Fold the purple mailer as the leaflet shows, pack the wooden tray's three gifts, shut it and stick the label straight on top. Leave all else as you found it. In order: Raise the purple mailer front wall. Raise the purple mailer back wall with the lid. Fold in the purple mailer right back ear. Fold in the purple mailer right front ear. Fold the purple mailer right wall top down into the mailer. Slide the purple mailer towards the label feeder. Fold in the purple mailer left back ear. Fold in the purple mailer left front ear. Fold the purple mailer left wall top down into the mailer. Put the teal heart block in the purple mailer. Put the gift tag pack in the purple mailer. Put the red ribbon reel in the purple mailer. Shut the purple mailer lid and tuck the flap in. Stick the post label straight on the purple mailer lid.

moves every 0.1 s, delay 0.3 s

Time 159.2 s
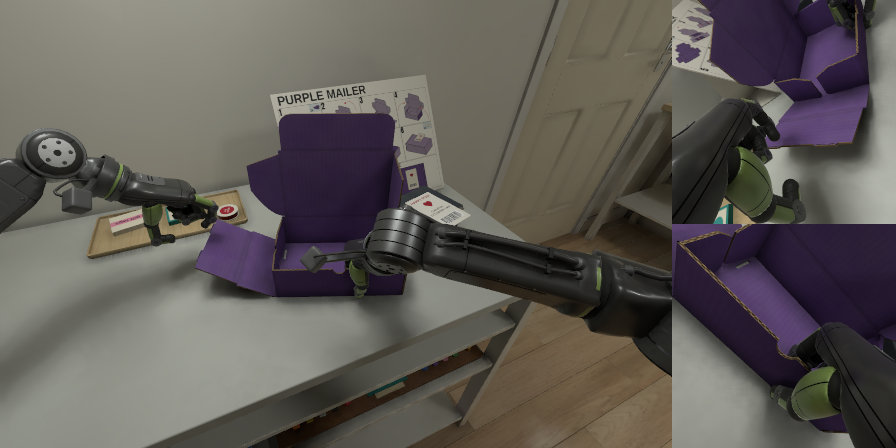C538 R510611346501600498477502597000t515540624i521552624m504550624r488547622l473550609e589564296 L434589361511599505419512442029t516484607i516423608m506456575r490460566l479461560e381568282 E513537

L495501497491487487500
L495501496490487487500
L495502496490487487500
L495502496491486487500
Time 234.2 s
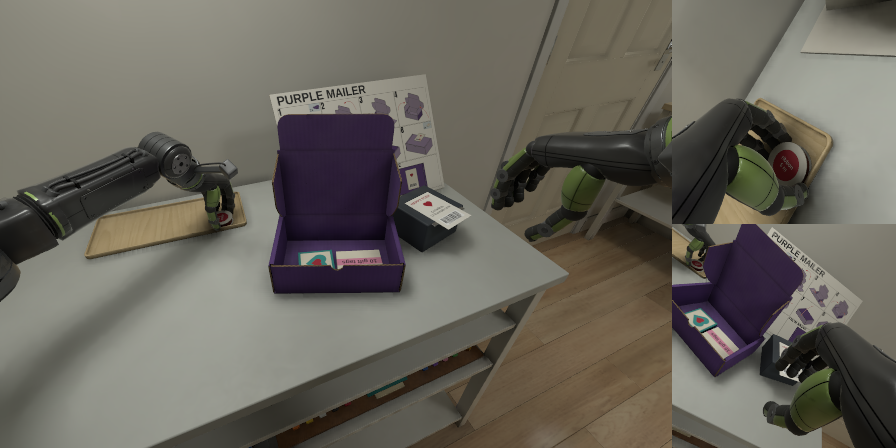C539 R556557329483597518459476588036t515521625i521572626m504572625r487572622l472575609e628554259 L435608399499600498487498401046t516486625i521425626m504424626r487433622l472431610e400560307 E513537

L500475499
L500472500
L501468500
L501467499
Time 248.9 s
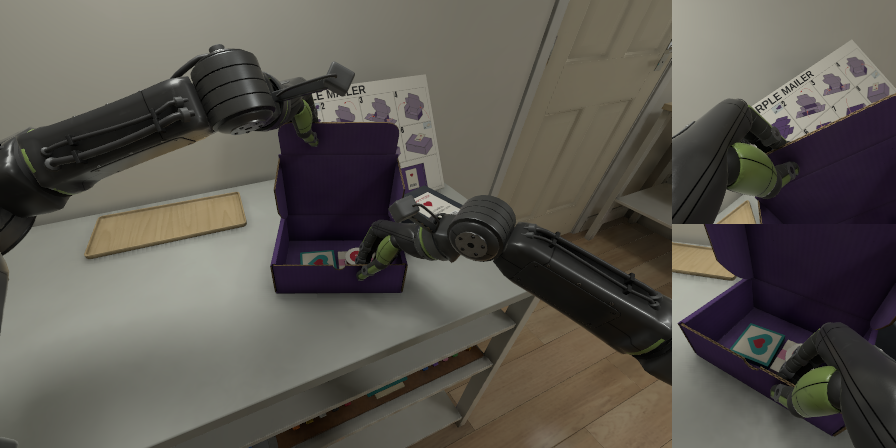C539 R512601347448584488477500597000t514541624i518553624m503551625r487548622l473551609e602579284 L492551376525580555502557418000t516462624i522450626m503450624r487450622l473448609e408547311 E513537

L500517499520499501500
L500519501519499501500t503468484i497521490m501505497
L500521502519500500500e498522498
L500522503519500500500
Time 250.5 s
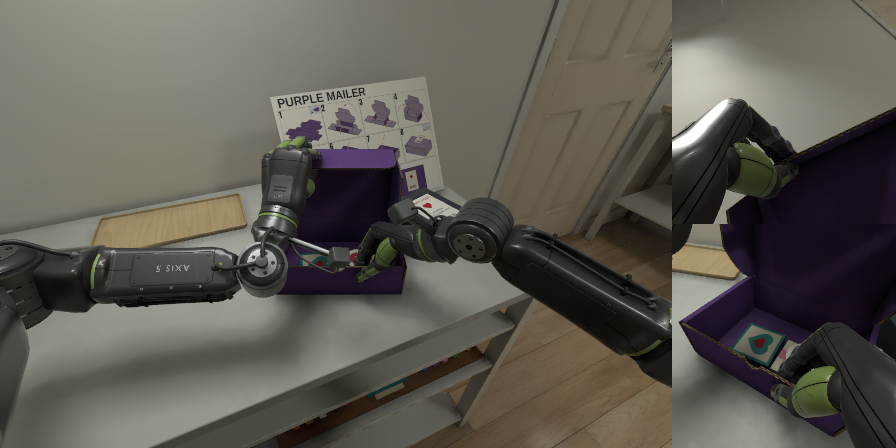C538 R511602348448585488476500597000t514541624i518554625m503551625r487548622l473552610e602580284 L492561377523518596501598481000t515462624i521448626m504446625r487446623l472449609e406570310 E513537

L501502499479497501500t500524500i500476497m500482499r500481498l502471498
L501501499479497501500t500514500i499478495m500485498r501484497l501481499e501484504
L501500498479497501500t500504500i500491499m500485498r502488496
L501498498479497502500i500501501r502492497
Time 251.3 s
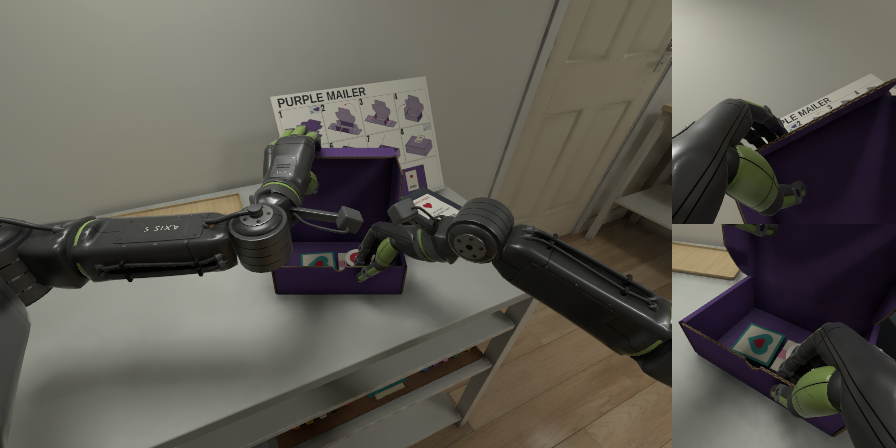C539 R511602347448585488477500597000t514541624i518553625m503551625r487548622l473552610e602579284 L492564376516561578502578438051t515483624i521419625m504415623r489416619l473421609e409561312 E513537

L501499498479498503500i500507500m500509501
L501500499478498502500m500509500
L501500500478499501500m499509500
Rt502532483 L501500501478500500500i500498500m499509500
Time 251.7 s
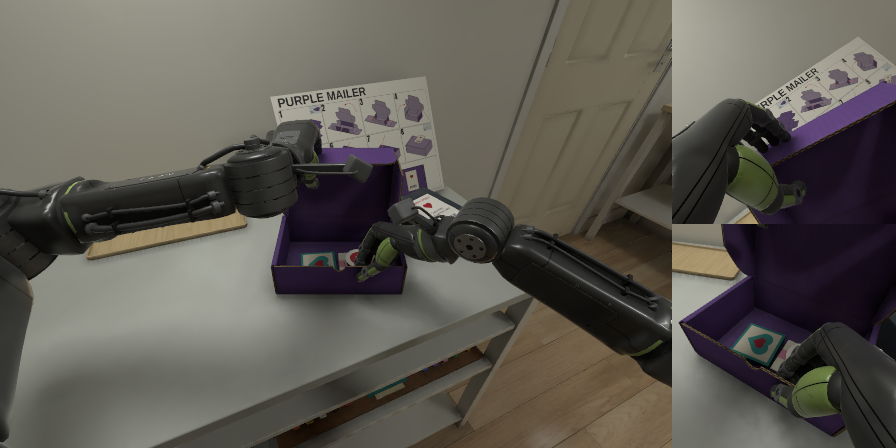C538 R512602348448585488477500597000t514541624i518554625m503551625r487548622l472552610e603579284 L492563374512582556503557418047t515483624i521424626m504418625r488421621l473421609e413553315 E513537

L500500502478500500500i500497500m500508501
L500500502480500500500i500497500e512489504
L500502502487500500500m500501501
Li500499500
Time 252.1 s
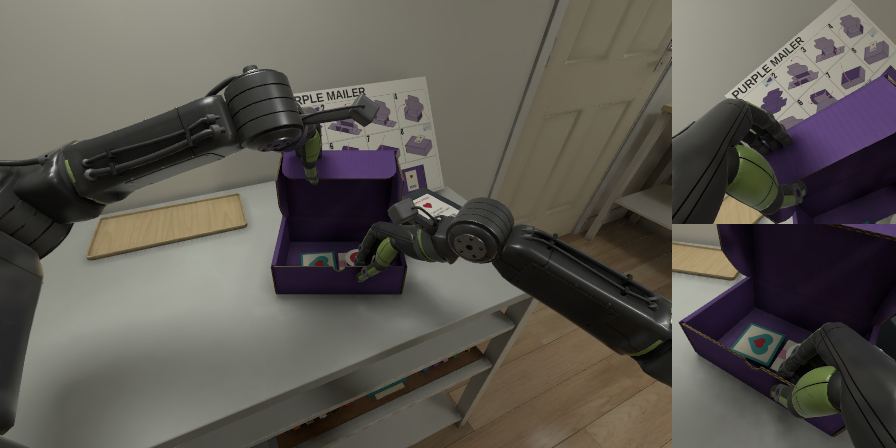C538 R511602348448585488477500597000t514541624i518554625m503551625r487548622l472552610e602579284 L492561373512595529503529404042t515483624i521426626m504426624r488423621l473421609e418548317 E513537

R501500499 Lm500497500
Li500499500m500496500
Lt500494500i500505500m500505500r500506500l500507500
L500505501t500488500i500511500m500504500r500512500l500513500
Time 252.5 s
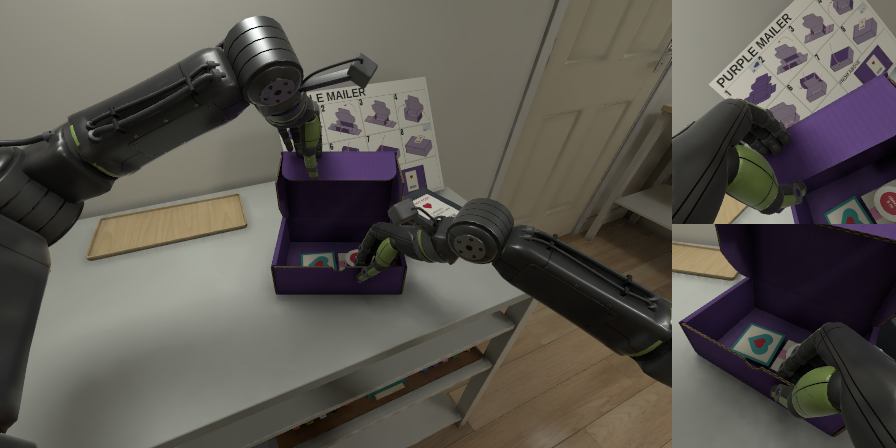C538 R511602348448585488477500597000t514541624i518554625m503551625r487548622l472552610e603580284 L492560373512598516502515401041t515483624i521424625m504429625r488423621l473421609e419546317 E513537

Rt502532484r501497498l492499499 L500505502t500488500i500511500m500504500r500511500
L500505503t500496500i500504500m500504500r500505500l500505500
L500505503t500497500i500504500m500503501r500503500l500502500
L500504503t500498499i500500501m500498501
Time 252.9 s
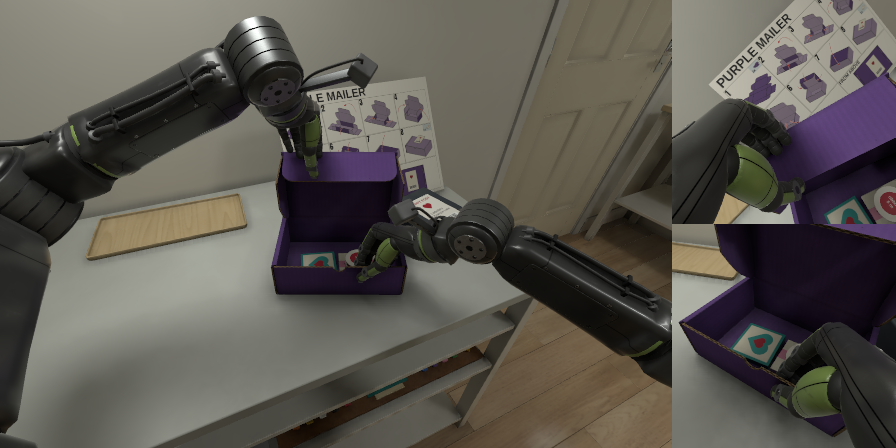C538 R512602348448585488477500597000t514541624i518554625m503551625r487548622l472552610e603580284 L492560373512598516503515401028t515474624i521431625m504433625r488432622l473431609e420546318 E513537

L500504504t501487496i500505499m500499500
L499505504503499500500t502478492i500510497m500503499
L500506503507499500500t502480493
L500505502508500501500t501490496
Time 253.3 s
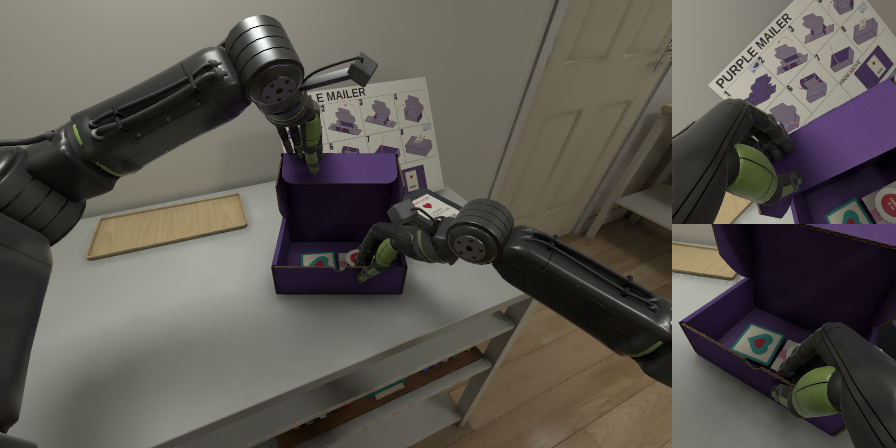C538 R512602348448585488477500597000t514541624i518554625m503551625r487549622l473552609e603580284 L492560374512598515503515401018t515469624i521436625m504436624r488436621l473434609e420546318 E513537

Rm502491495r501496498l490499500 L499505502509500500500t499517506i500494503m500497503r499497501
L499504501512499500500m500495503r499496502
L499503499514499500500i500495502m500495504
L499503499516500500500i500497500m499496503
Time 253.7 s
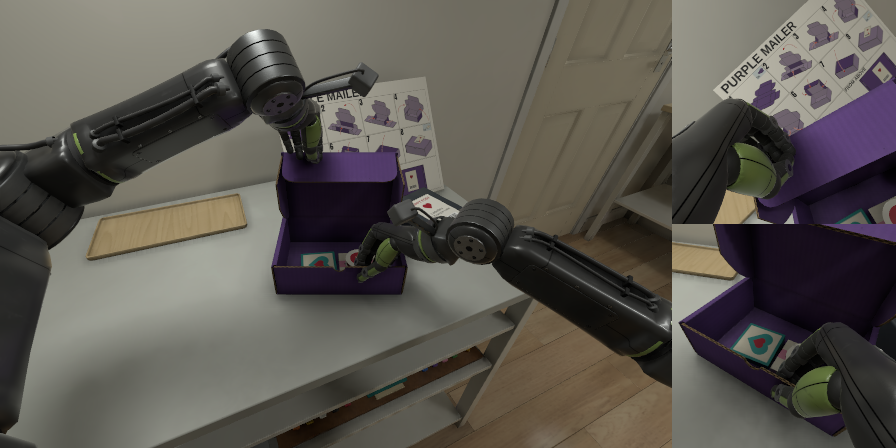C539 R512602347448585488477500597000t514541624i518554625m503551625r487549622l472552609e603580284 L492560376511596527502527404000t516456620i521442624m504440623r488439620l473434609e418547317 E513537

L499502499516500500500r500501500
L499501499516500500500m499497502
L499500500516500500500t499502500m500500499e494507497
L500500500517500500500m501502498
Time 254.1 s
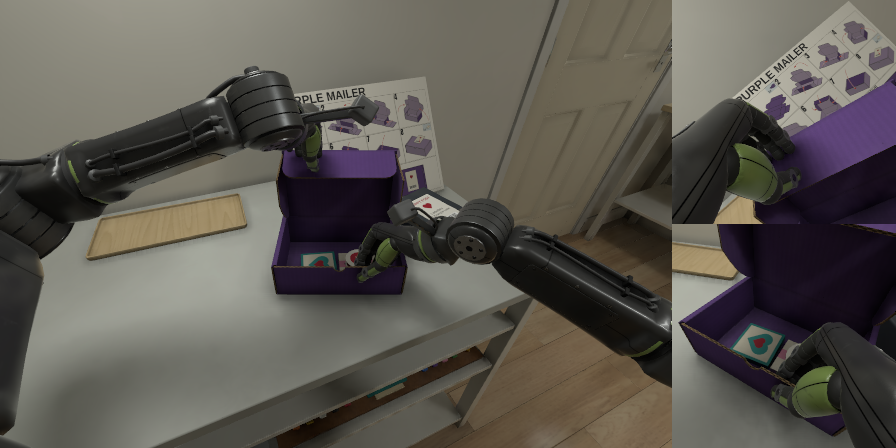C539 R512602347448585488477500597000t514541624i518554625m503551625r487549622l472553610e603579284 L492560376511588545502545411016t516468624i521437625m504436626r487435622l473434609e414551316 E513537

L500499500516500500500t498502500
L500500500510500500500t498502501
Lt497502501
Lt497503501
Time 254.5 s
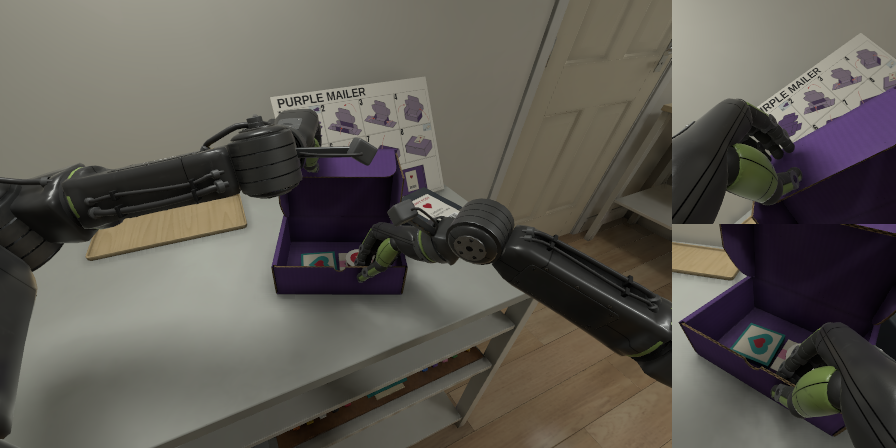C539 R512602347448585488477500597000t514541624i518554625m503551625r487549622l472553610e603580284 L492560376510575565502565424018t516469624i521436625m504436625r487436622l473434609e412554314 E513537

hold
L500500501t497510500i500494500m500494500r500494500l500494500
L503498504t497524499i500482500m500482500r500484500l499483501
L505496506501502500500t497528499i500483500m500483500l500485500
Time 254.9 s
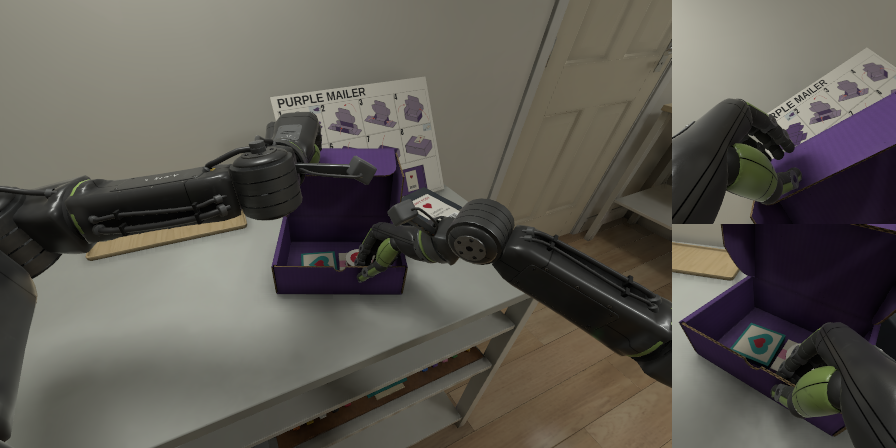C539 R512602347448585488477499597000t514541624i518554625m503551625r487549622l472553610e603580284 L492560376511572569502569428017t516469624i521436625m504436625r487436622l473434609e412555314 E513537

L504497505t499524498r500489499
L502498504t501516499r500494499l500495500
Rt503531484r500497498l492497499 L502498503t502509499
L501498502t503503500
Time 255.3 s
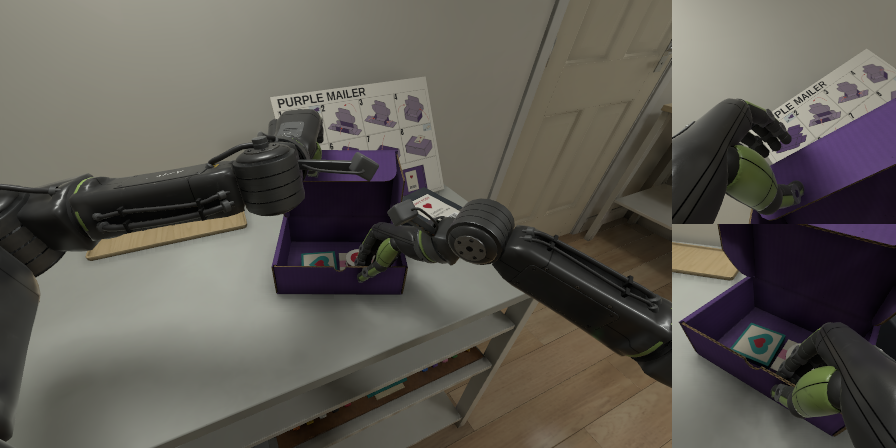C539 R512602347448585488477500597000t514541624i518554625m503551625r487549622l472553610e603580284 L493559378512572569501569428056t512490624i521420625m504420625r487421622l473419609e412555315 E513537

L501498501t503499500
Rr501498499 L500497501t503496501
L501497502t503495501
L501497502t502494501
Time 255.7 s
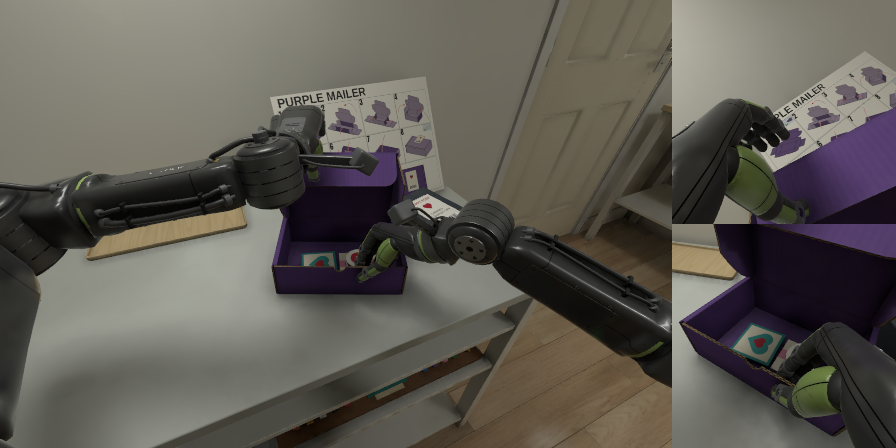C539 R512602347448585488478500597000t514541624i518554625m503551625r487549621l472553609e603579284 L493558379512572569501569428067t513500623i521418625m504418625r487417621l472415610e413554315 E513537

L501497501t502494500
L500497501t501495500
Lt501496500
L501499501499500500500
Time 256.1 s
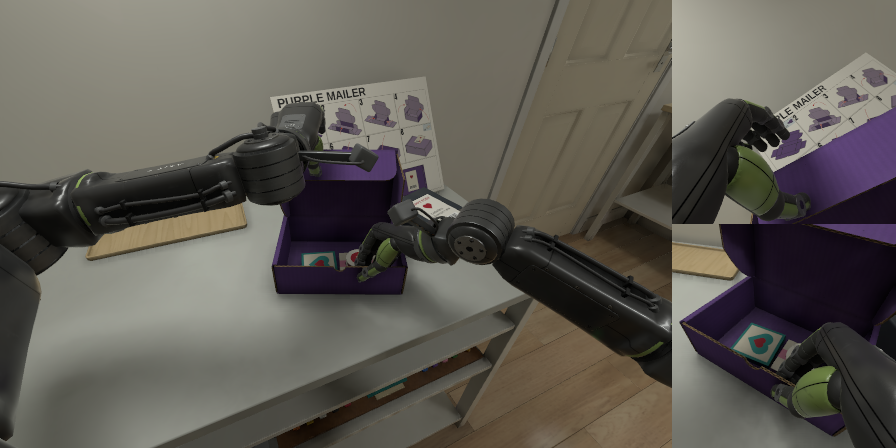C539 R512602347448585488478500597000t514541624i518554625m503552625r487549621l472552609e603579284 L493557380512571569501569428060t515493624i521418625m504418625r487417621l472415610e413554315 E513537

L501502500493500500500t500498501e503495501
L501506499488500500500t500498501
L501508499486500501500
L501507499486500501500
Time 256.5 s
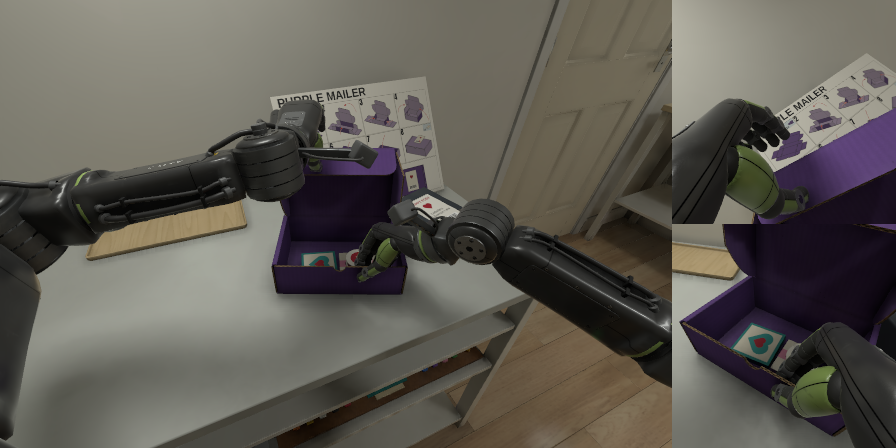C539 R512602347448585488478500597000t514541624i518554625m503552625r487549621l472552609e603579284 L493557381512575565501566425055t516488624i521418625m504418625r487417621l472415610e413553315 E513537

L502507498488500500500t500502500
L502508497490500500500
L501508497491500500500t500503500e503496501
L501508498491500500500
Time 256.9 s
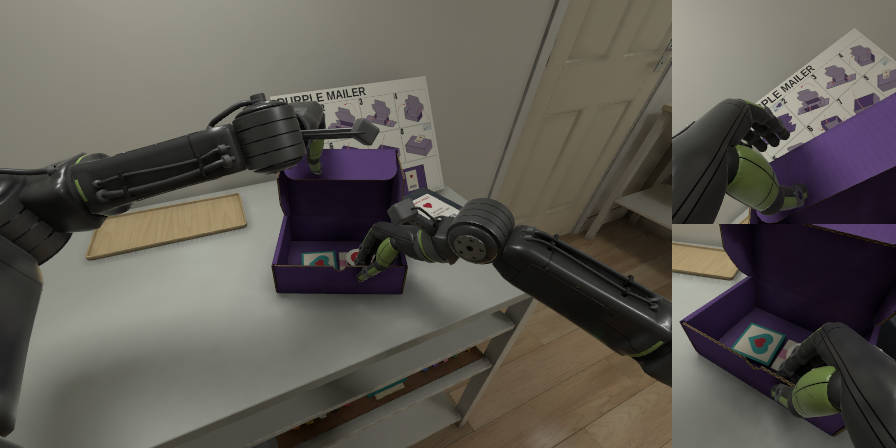C539 R512602347448585489478500597000t514541624i518554625m503552625r487549621l472552609e603579284 L493560380512586550501551414053t516486624i521418625m504418625r487417621l472415610e415551316 E513537

L501508498491500500500t500503500
L501507498491500500500
L501504498
L500501499499499500500t500501500
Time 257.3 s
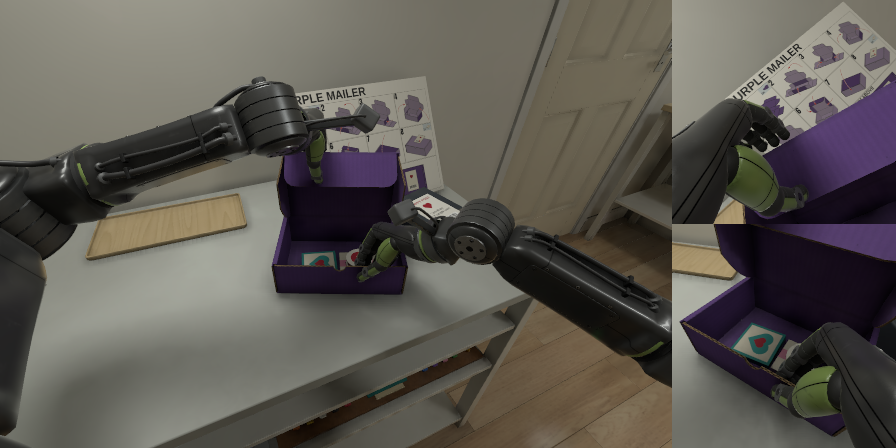C539 R512602347448585489478499597000t514541624i518554625m503552625r487549621l472552609e603579284 L494564378512592537501537407055t515488624i521418625m504418625r487417621l472415610e417550317 E513537

hold
L501500499500500500500
Rt503530485l491498499
Rt502523490i502485494m501493497r500498499l494498500 L501499500t500494500i500505500m500505500r500506500l500504500
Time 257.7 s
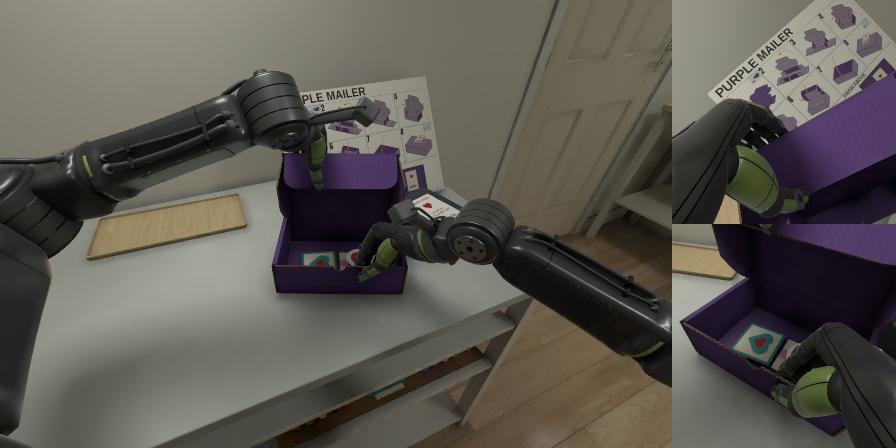C539 R512602347448585489478499597000t514541624i518554625m503552625r487549621l472552609e603579284 L494566378512594531501531405056t515489624i521418625m504418625r487417621l472415610e418550317 E513537

Rt500508497i501495498m501497499r500499500l498500500 L502497501502501500500t500490500r500510500l500510500
Rt500499500i499501500m500501500r500501500l500502500 L502496502503501500500t500495500i500505500m500505500r500505500
Rt500497500i498503500m500503500r500504500l499503500 L502498499503500500500t500496500i500505500m500505500l500497499
Rt500496500i499505500m499505500r500503499l499505500 L501500495503500500500t501500500m500505500r501499500
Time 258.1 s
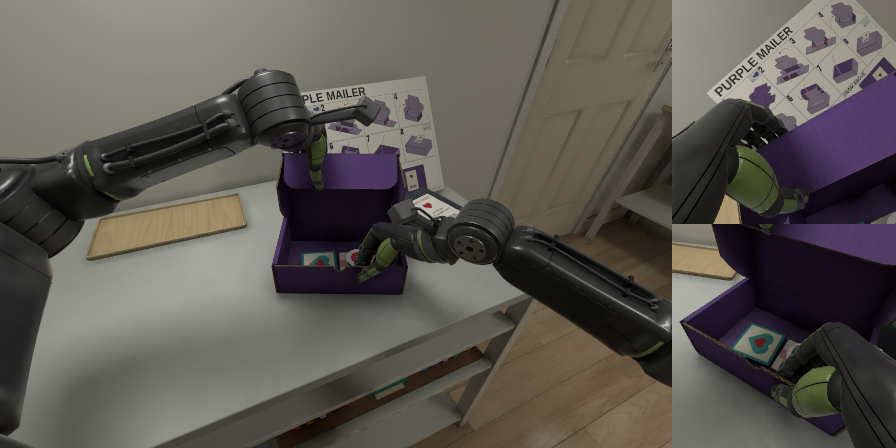C539 R512602347448585489478499597000t514541624i521554625m503552625r487549621l473552609e603579284 L494566378512595530501531405051t515486624i521421625m504421625r487420621l473418610e418549317 E513537

Rt500486500i500514500m500516500r500517500l499514500 L500502492503500500500t501493500m500501500r501501500l500499500
Rt500488500i501512500m500513500r500516501 L500504491503500500500t502479497i500509499m500504499r500502500
Rt501492500i502506500m501508500l501508500 L500505491503500500500t503466492i499515497m500507498r500504500
R502496500t501498500i502500500l500505500 L501505492502500500500t504465490i499518496m500509497r500505499l500502500
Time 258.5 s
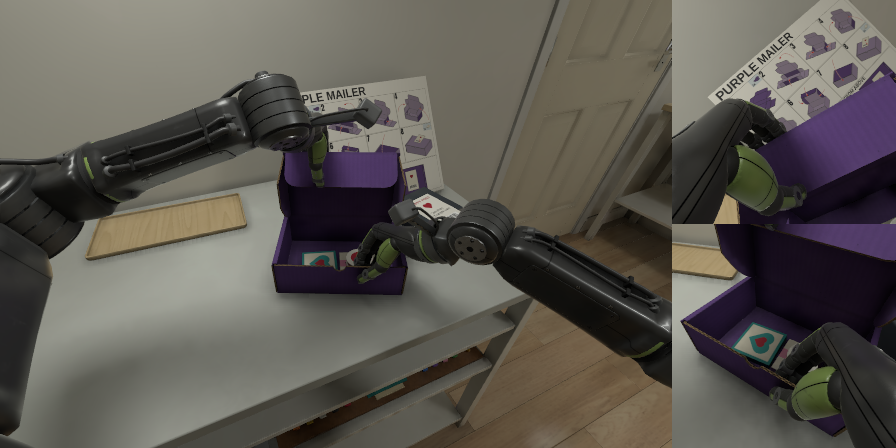C539 R512602347447584488478500597006t514536624i518559625m503556625r487553621l472556609e603580283 L494565377512593534500534406046t514486624i521425625m504425625r488423621l472418609e417550316 E513537

R510485501500501500500l500503500 L501503494t503467490i499520495m500512497
R518474500501502500500 Lt502476493m500511498
R516473493506503498500 Lt499494499i500509499m500504501r500501500
R508480486511503494500 Lt498506503i500503501m500501502r500500501
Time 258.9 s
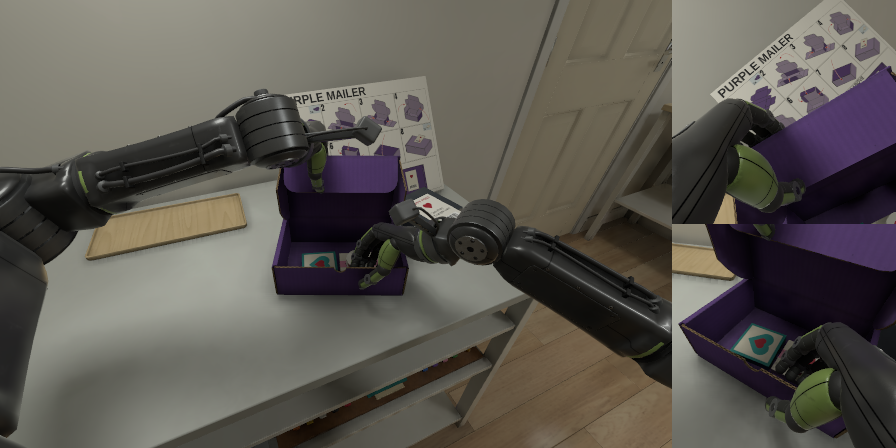C539 R512601347447584488478500598027t515526624i521568625m504567626r487568622l472569609e604578283 L495568374512592537500537407028t516472623i521429625m504429624r488427621l472421609e416552316 E513537

R498489480515503491500 Lt498507503
R492497476517503489500 Lt498505502m500501500
R489500474518503489500 Lt499503501i501503500m500501500
R489501475518503490500 Li501502499
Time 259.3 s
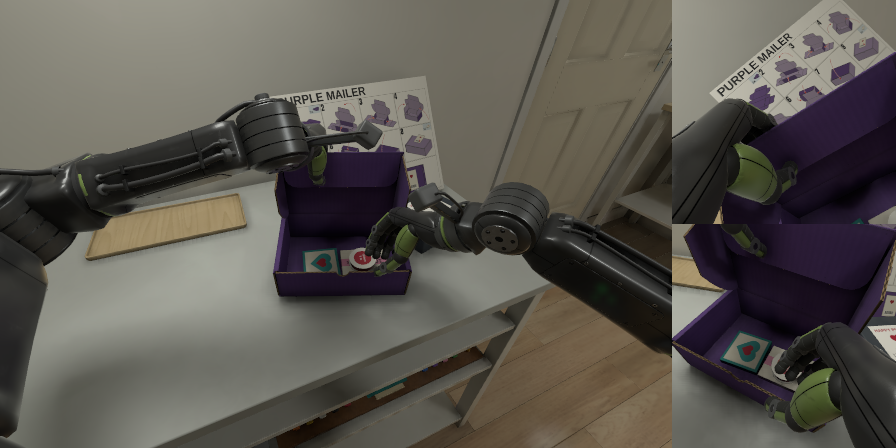C539 R518592344452588500482490598026t515526624i521567625m504567626r487568622l472570609e608575280 L494568374512592537500537407014t515465622i520436625m504436625r488428621l472421609e415552316 E513537

R488510480515502492500 Lt499501500i500501499
R486519487511501494500 Lt499501500i500501500m499500500
R486526495506501496500e488518503 Lt500501500
R488529502e489518501 L500500498501500500500
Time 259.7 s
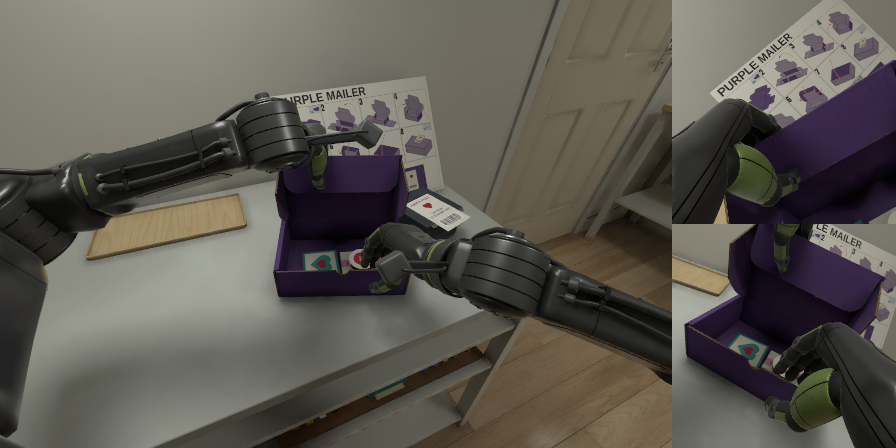C539 R514593335466590527483466593026t515526624i521567625m504567626r487568622l472570609e607579281 L495568374512592537500537407019t515470624i521436625m504436625r488428621l472421609e416552316 E513537

R493521507e493512500 L501503493504500500500m501501500
R497508508e497503501 L501506487506500499500i500502499
R500501505 L501507484508500499500t500500501
Rr501500499 L502509484508500499500
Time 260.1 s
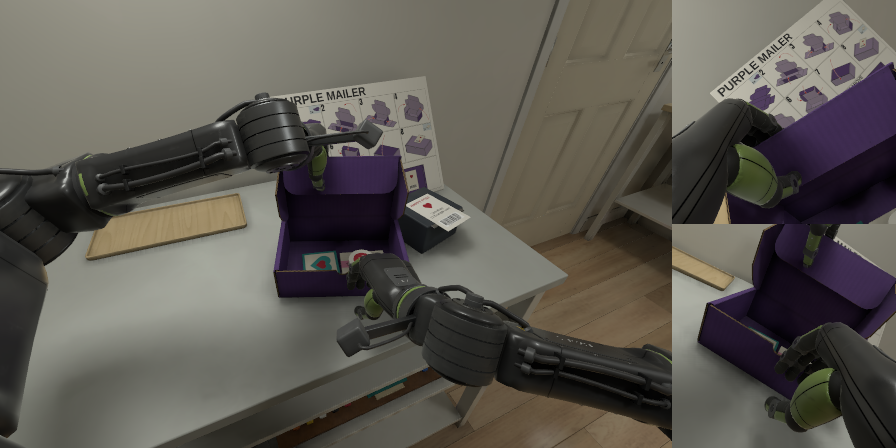C539 R509604334471589534483460590026t515526624i521567625m504567626r487568622l472570609e602586281 L495568374512592538500538408023t515472624i521434626m503435625r488428621l472421609e415552316 E513537

Rr501501499 L503510484507501499500t500499500
L502508485507501500500
L501505490
Rr499501501 L501501496501500500500
